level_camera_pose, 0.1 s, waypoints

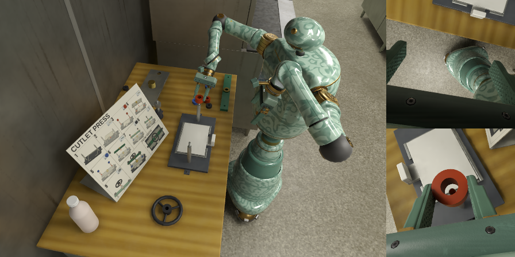R 62 914 1010, -30 70 -65, -91 0 42, 42. L 265 713 716, -33 94 5, 16 0 99, 110. Base. Camera 2051, 2 76 65, 100 -3 0
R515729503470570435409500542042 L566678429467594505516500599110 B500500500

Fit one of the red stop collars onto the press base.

R516735503469569435410499543032
